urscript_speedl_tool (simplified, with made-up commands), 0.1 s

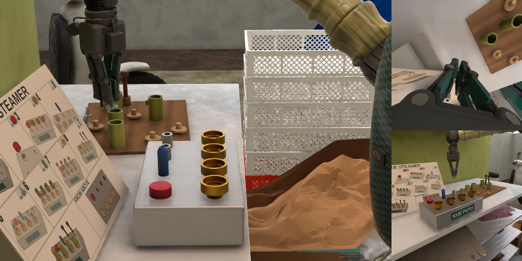R -191 397 1286, 0 100 1, 71 0 70, 6. Camera 581, -1 35 94, 100 2 0

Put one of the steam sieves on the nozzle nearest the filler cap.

speedl(in_tool([-0.244, -0.031, -0.006, 0.00, 0.00, 0.00]), a=5)
rq_move(246)
